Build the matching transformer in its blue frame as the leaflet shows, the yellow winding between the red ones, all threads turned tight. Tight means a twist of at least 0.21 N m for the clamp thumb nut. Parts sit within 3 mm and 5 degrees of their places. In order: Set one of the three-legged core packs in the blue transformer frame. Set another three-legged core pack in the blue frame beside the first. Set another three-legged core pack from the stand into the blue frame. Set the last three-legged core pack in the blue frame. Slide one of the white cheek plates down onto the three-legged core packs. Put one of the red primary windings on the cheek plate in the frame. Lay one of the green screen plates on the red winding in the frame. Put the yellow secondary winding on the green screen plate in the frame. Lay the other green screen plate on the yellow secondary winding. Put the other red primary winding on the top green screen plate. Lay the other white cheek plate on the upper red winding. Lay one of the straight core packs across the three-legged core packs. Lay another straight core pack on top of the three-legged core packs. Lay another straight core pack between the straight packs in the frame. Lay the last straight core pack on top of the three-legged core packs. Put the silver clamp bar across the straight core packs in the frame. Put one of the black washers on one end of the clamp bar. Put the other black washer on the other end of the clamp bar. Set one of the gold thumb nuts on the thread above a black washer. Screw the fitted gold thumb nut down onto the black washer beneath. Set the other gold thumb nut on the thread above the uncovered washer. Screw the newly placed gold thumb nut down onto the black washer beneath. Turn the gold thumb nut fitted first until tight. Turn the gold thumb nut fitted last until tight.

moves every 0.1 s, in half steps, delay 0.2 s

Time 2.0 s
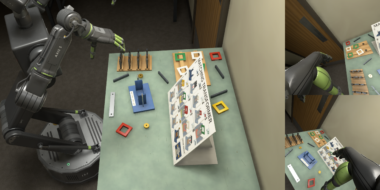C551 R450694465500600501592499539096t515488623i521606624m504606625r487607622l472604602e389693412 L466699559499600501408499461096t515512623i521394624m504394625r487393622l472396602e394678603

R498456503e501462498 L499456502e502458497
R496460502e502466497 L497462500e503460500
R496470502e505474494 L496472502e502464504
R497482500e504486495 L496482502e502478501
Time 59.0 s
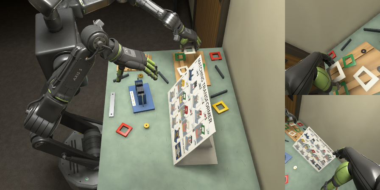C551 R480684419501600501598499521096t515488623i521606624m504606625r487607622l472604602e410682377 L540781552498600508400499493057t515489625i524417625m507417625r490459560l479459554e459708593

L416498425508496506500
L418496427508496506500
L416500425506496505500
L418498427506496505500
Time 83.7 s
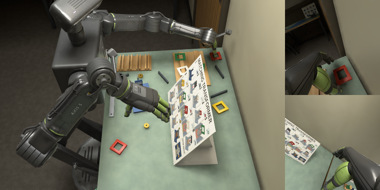C551 R488684380501600501600499500096t515488623i521606624m504606625r487607622l472604602e410683354 L582795567527596503508501400079t515500624i523407626m506406625r490460566l479461559e497738561

hold
L498504503
L499524502
L499546502501498498500
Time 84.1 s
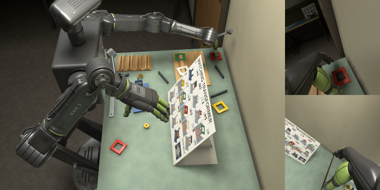C551 R488683380501600501600499500096t515488623i521606624m504606625r487607622l472604602e410683354 L582795568528596503508501400079t515500624i523407626m506406625r490460566l479461559e497738561

L499548502
L499536502
L499522502
L496514502
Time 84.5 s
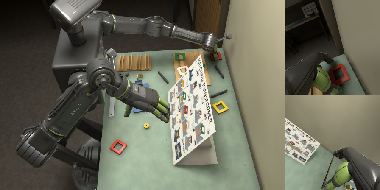C551 R488684380501600501600499500096t515488623i521606624m504606625r487607622l472604602e410683354 L582804568528596504509501400079t515500624i523407626m506406625r490460566l479461559e497741556

L497506500
hold
hold
Lt500493500i500505500m500506500
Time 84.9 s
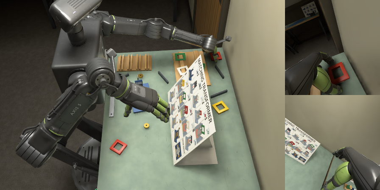C551 R488683380501600501600499500096t515488623i521606624m504606625r487607622l472604602e410683354 L582806568528596504509502400079t515500624i523407626m506406625r490460566l479461559e497742555

Lt500487500i500511500m500512500
Lt500487500m500512500
Lt500490500i500510500m500512500
Lt500499500i500498500m500499500
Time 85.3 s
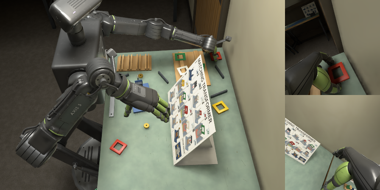C551 R488683380501600501600499500096t515488623i521606624m504606625r487607622l472604602e410682354 L582806568528596504509502400060t515490624i523416626m507414625r490460566l479461559e497742555

Lt500496500i500499500m500499500r500500498l500500499
Lt500491500i500501500m499501500r500500497l500500497
L498500503
Lt501489499i500507499m499507499r500500497
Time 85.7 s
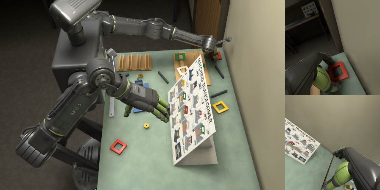C551 R488684380501600501600499500096t515488623i521606624m504606625r487607622l472604602e410683354 L582806568528596504509502400057t515488624i524415626m507415625r491460564l479461558e497742555

L498496503m500508499r500500497l501500498
L498490503l501499498
L499480502t500489499r499500497l500499498
L499468502l500500498
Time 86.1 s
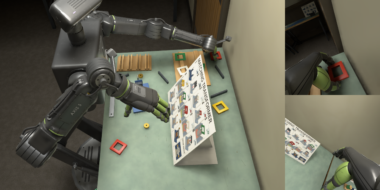C551 R488683380501600501600499500096t515488623i521606624m504606625r487607622l472604602e410683354 L582805568528596504509502400056t515487625i524417625m506416625r491460561l479460555e497742555

L497456500i499504500r500499497l500500498
L498450503t500487498m500509499l500500498e500476523
L498464503t500488499i500503500r500499498l500499498
L498486503
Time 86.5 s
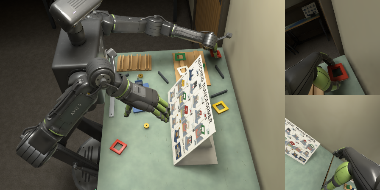C551 R488684380501600501600499500096t515488623i521606624m504606625r487607622l472604602e410683354 L582798568528596504509501400052t515486624i523422625m506415625r490459558l479460553e497739559

hold
Lm500510499r500499499l500499499
hold
hold
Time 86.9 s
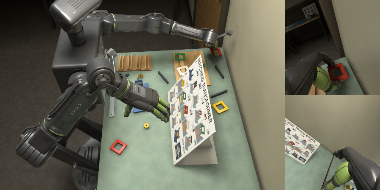C551 R488683380501600501600499500096t515488623i521606624m504606625r487607622l472604602e410683354 L582796568528596504509501400052t515486625i524422625m506415626r490459557l478459552e497738560

L474484500500508497500m500510498r499499499
L451470498499514494500
L438466502500516493500
L424476500502522491500
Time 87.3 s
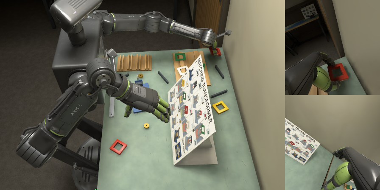C551 R488684380501600501600499500096t515488623i521606624m504606625r487607622l472604602e410683354 L577793567530595502504501400052t515486625i524422625m507416626r490458556l478458551e493739569

L411486497503526490500e431500593
L400494496501530488500e419496592
L394498494501534488500e410492587
L391500494500536487500e405486581
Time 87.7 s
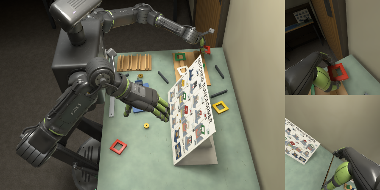C551 R488683380501600501600499500096t515488623i521606624m504606625r487607622l472604602e410683354 L560790566537593498486503401052t515486625i524423625m507416626r490457556l478458551e478739589

L388500495500536487500e401480573
L388502495497536488500e396470566
L388504495497536488500e399458556
L391510494497534488500
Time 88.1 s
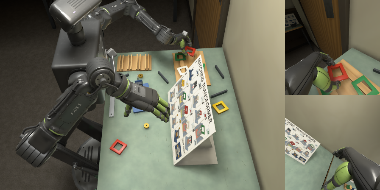C551 R488683380501600501600499500096t515488623i521606624m504606625r487607622l472604602e410682354 L537790565544589486461505408052t515486625i524423625m507416625r490457556l478458551e457735605

L394518494496534489500
L398528495496534489500
L401538494495530491500
L428532495495520494500
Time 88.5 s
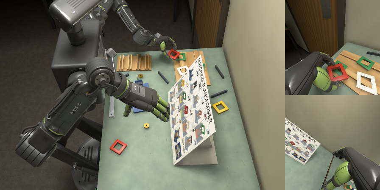C551 R488683381501600501600499500096t515488623i521606624m504606625r487607622l472604602e411682354 L514794563546584473440508421052t515486625i524423625m507416625r490457556l478458551e437725613

L468516498497510498500
hold
hold
hold
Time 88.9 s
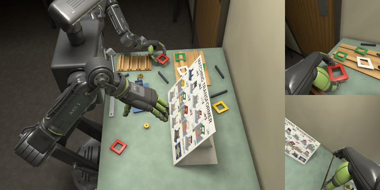C551 R487683381501600501600499500096t515488623i521606624m504606625r487607622l472604602e410682354 L504799562546582466432507427052t515486625i524423625m506416625r490457556l478458551e432721614

hold
hold
L501498498
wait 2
L502500501
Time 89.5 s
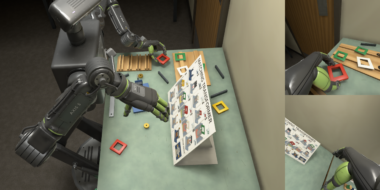C551 R488683381501600501600499500096t515488623i521606624m504606625r487607622l472604602e410682354 L505798562546582466433507427052t515486625i524423625m506416625r490457556l478458551e432721614

L500514503497502498500
L498528503492502494500
L498528503494502495500
L499520502
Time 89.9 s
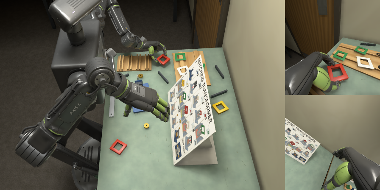C551 R488683380501600501600499500096t515488623i521606624m504606625r487607622l472604602e410682354 L505802562547581464432507427052t515486625i524423625m506416625r490457556l478458551e432723614

L500512500
L501508498t500491499i499501500m500507499
Lt500497500m500502500
Lt500501500i500499500m500499500
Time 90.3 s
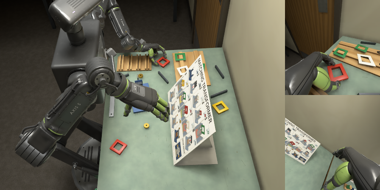C551 R488683381501600501600499500096t515488623i521606624m504606625r487607622l472604602e410682354 L505805562547580463432506427052t515486625i524423625m506416625r490457556l478458551e433725613

Lt500503500i501497500m500497500
Lt500505500i501494500m500495500
Lt500513499i500487500m500489499r500500503l501502502
Lt500510499m500493499r500501503l500501503
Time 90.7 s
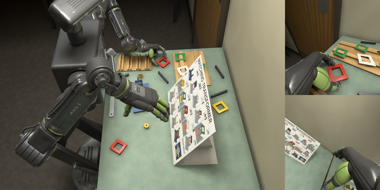C551 R488683381501600501600499500096t515488623i521606624m504606625r487607622l472604602e410682354 L505805562547580463432506427058t515489625i524420625m506413626r490457556l478458551e433725613

Lt500506500m500499500r500502507l501502506
Lt500501500r500501504l500501504
Li500499500
L499496502r500500502l500500502
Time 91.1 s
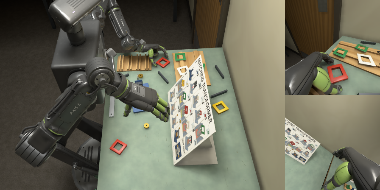C551 R488683381501600501600499500096t515488623i521606624m504606625r487607622l472604602e410682354 L505805562547580463432506427075t515499624i524409625m506407625r490459562l478460556e433725613

L499486502
L500474500502500501500t500502500i500498500m500498500r500500502
L507474498510500510500r500500502l501500501
L511478496517500521500i500498500l501500501
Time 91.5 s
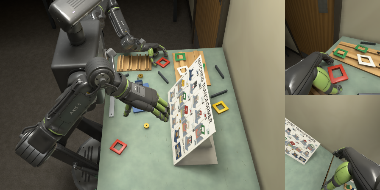C551 R488683381501600501600499500096t515488623i521606624m504606625r487607622l472604602e410682354 L505802562547580463432507427075t515498624i524408625m506408626r490459564l478460558e432723614

L512482494521500529500r500500502
L510484493522500530500r500501501l500500501
L509484495521502529500
L509486495521502529500
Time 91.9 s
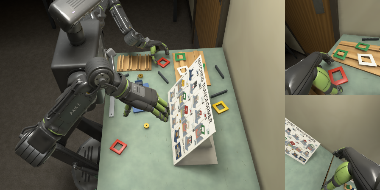C551 R488683380501600501600499500096t515488623i521606624m504606625r487607622l472604602e410682354 L506799562532592475431504428079t515500624i524406625m506406626r490459566l479461559e436724613

L509486495522500527500
L509486495524500528500
L511486496522500530500
L510486493519500527500e559514480
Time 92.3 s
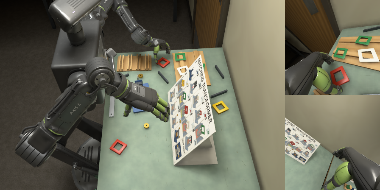C551 R488683380501600501600499500096t515488623i521606624m504606625r487607622l472604602e410682354 L507796561512599491430502429079t515500624i524406625m506406626r490460566l478461559e445729610

L505490496512500517500
hold
hold
hold
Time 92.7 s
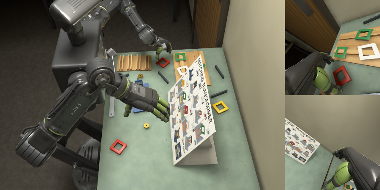C551 R488683380501600501600499500096t515488623i521606624m504606625r487607622l472604602e410682354 L509794560498600500429499429079t515500624i524406625m506406626r490460566l478461559e453731607

hold
hold
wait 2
L500526500
L500550500500502500500
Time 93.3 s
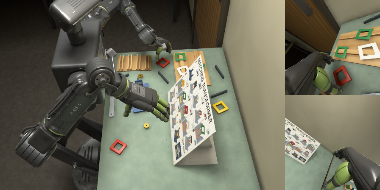C551 R488683380501600501600499500096t515488623i521606624m504606625r487607622l472604602e410682354 L508794561498600500429499429079t515500624i524406625m506406626r490460566l478461559e453731608

L498550499
L501536498
L500524500
L500514500
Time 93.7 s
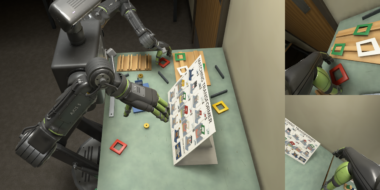C551 R488683380501600501600499500096t515488623i521606624m504606625r487607622l472604602e410683354 L508803560498600500429499430079t515500624i524406625m506406626r490460566l478461559e453735606

L500506500
hold
hold
Lt500494500i500507500m500506500
